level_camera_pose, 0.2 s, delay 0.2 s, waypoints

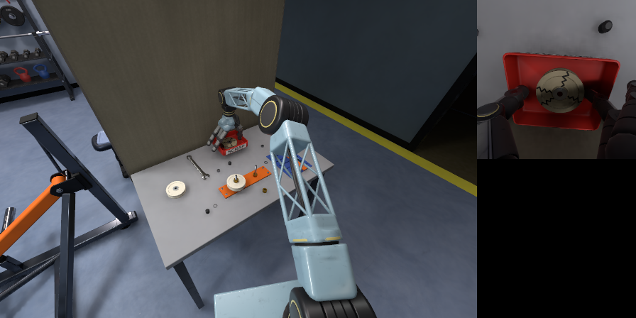R -48 739 936, 1 100 0, -83 0 -56, 106, tips 0 -66 176, 30 124 157, 0 64 179, -30 124 157. Camera 788, 0 69 73, 100 0 0
R488685484501600500417500444106t500500500i500500500m500500500r500500500

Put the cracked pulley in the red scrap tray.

R483675476500600499410500456083t500513500i500493506m500483500r500494505
